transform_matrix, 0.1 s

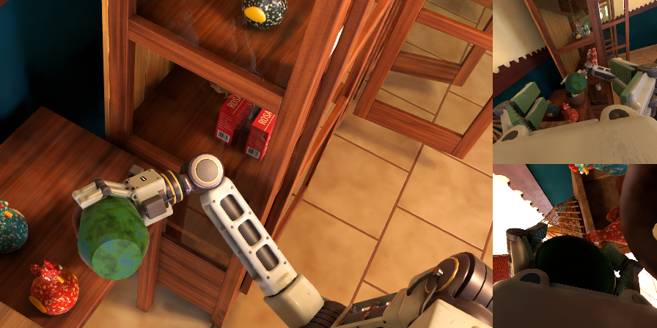R 650 -139 182, 49 87 -5, -47 21 -86, 95. L 480 140 379, 22 -97 -7, -97 -22 -6, 112. Camera 290 296 1178, 15 -58 -80, -87 -46 17
right matrix: 0.734 -0.470 0.490 0.650 -0.445 0.212 0.870 -0.139 -0.513 -0.857 -0.054 0.182; gripper: 0.095
left matrix: -0.039 -0.974 0.223 0.480 -0.081 -0.220 -0.972 0.140 0.996 -0.056 -0.070 0.379; gripper: 0.112

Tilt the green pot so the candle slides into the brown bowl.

right matrix: 0.722 -0.486 0.493 0.649 -0.442 0.225 0.869 -0.139 -0.533 -0.845 -0.053 0.183; gripper: 0.070
left matrix: -0.040 -0.974 0.223 0.480 -0.081 -0.220 -0.972 0.140 0.996 -0.057 -0.071 0.379
